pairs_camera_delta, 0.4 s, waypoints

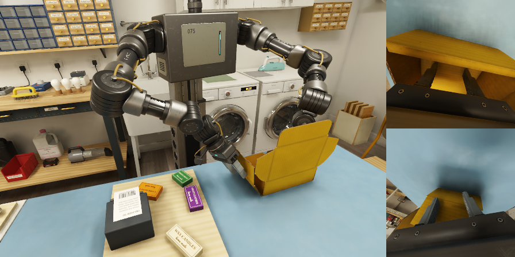R 162 158 721, 60 77 22, -36 2 93, 55. L 369 165 800, -14 91 38, 31 41 -86, 60. Base. Camera 1304, -5 -89 -45

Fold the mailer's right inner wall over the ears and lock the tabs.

R: position x=+47 y=-16 z=-5 rotation rx=-30.9 ry=-30.2 rz=+6.0 grip=-7 | L: position x=-1 y=+11 z=+6 rotation rx=-1.2 ry=-0.1 rz=+0.1 grip=+1 | base forward=+0 left=+0 turn_left=+0.0
